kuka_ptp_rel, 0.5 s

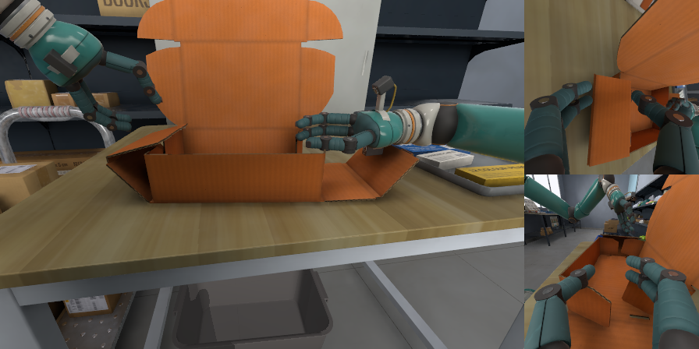R joints 60 50 -22 73 139 -72 -6, 564 -128 87, -1 100 -6, 99 1 12, 43, tips 0 -32 145, 12 28 147, -12 27 146. L joints 67 48 -9 102 65 -79 134, 637 164 125, 49 -51 -71, -7 -83 56, 56, tips 0 37 145, 12 -36 146, -12 -35 146. Torso joints 337. Base. Head -6 22. Camera 181 -9 175, 92 -10 -37, -10 -99 0

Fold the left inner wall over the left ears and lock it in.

R: GRIP(46.7)
R: SET_index({index_x 0.0, index_y 1.4, index_z 0.1})
L: PTP_REL {A1 -10.55, A2 -8.70, A3 9.96, A4 -8.64, A5 16.26, A6 10.42, A7 -12.60}
L: GRIP(56.2)
